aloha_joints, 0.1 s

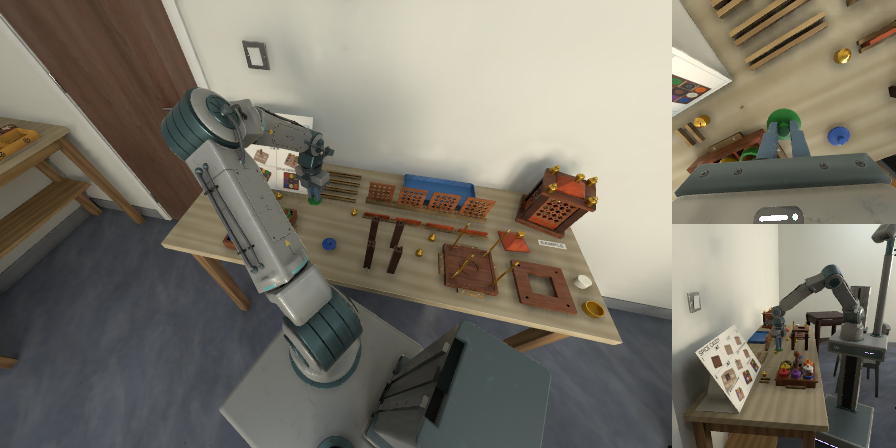R joints 11 48 -53 106 48 52 4, 392 -375 108, 0 -1 -100, -100 0 0, 16. Torso joints 559. Base. Head -55 52. Camera -33 89 744, 36 -50 -79, -82 -58 0
[0.187, 0.837, -0.919, 1.843, 0.842, 0.904, 0.064, 0.15, 0.559, 0.000, 0.000, 0.000, -0.953, 0.907]

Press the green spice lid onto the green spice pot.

[0.072, 0.830, -0.926, 1.863, 0.847, 0.901, 0.160, 0.00, 0.559, 0.000, 0.000, 0.000, -0.953, 0.907]
